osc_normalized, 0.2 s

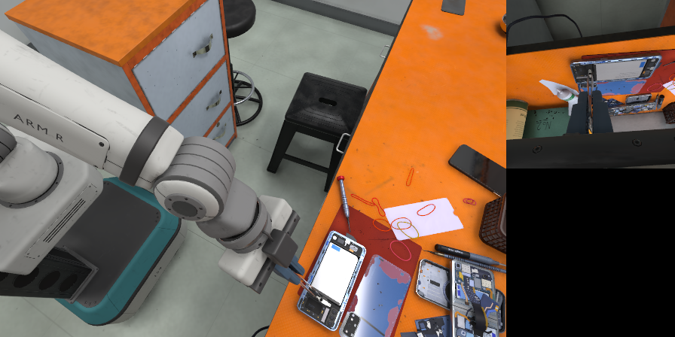R 147 -679 98, -3 -61 -79, 100 -4 0, 5. Camera 78 -651 516, 41 23 -88, 48 -88 -1

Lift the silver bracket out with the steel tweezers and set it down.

[0.000, 0.000, 0.022, 0.000, 0.000, 0.000, 0.89]
